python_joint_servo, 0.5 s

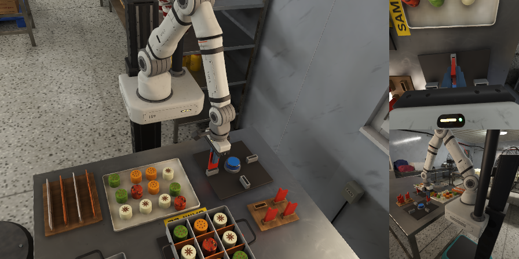R joints -16 30 125 0 25 103, 470 121 94, 1 0 -100, -100 -7 -1, 8. Torso joints 539. Base. Camera 1141 -291 933, -67 32 -67, 36 93 8
arm.servo_j([-0.288, 0.526, 2.174, -0.002, 0.435, 1.792])
arm.gripper.move(0.008)
torso.move(0.539)
base.move(0.000, 0.000, 0.000)

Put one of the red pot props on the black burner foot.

arm.servo_j([-0.287, 0.554, 2.164, 0.012, 0.424, 1.770])
arm.gripper.move(0.000)
